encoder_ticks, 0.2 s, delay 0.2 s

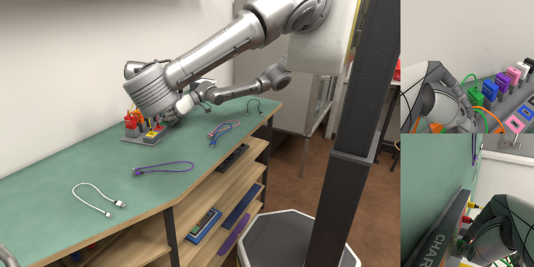R joints 29 9 -58 83 22 -19 -63, 627 165 879, 83 31 -46, -33 94 5, 0, tips 17 44 134, 18 60 135, 7 49 68, -11 47 60. L joints 37 57 -53 105 54 -35 61, 665 191 980, -6 -58 -82, -99 10 0, 0, tips 19 -47 124, 19 -58 125, 7 -48 67, -11 -47 60. Torso joints 848. Base. Camera -154 916 1373, 54 -69 -48, -80 -59 -4
2374,2152,1384,2991,2295,1837,1333,0,17,44,134,18,60,135,7,49,68,-11,47,60,2467,2692,1448,3244,2666,1652,2745,0,19,-47,124,19,-58,125,7,-48,67,-11,-47,60,848,0,0,2048

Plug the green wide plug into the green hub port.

2398,2165,1359,2970,2338,1866,1332,0,19,79,116,25,25,114,7,49,68,-11,47,60,2468,2689,1446,3235,2670,1656,2739,0,24,-80,101,26,-27,100,7,-48,67,-11,-47,60,847,0,0,2048
